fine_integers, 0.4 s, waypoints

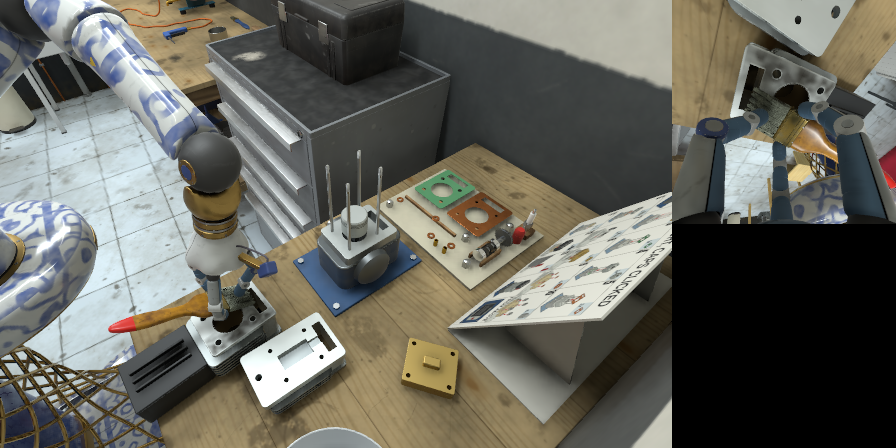R 389 -265 106, -24 -2 -97, -97 3 23, 45, tips 0 -29 146, 30 9 148, -30 10 148. Base. Camera 384 -653 622, 35 58 -73, 83 -56 -4
38915,-26549,10565,20522,-21142,-2201,4500,0,-2870,14645,3023,924,14848,-2960,983,14818,0,0,0

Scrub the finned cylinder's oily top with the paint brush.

33201,-26528,10612,20458,-21101,-2313,2491,0,-1979,14570,279,622,13892,-317,609,13882,3,2,-1
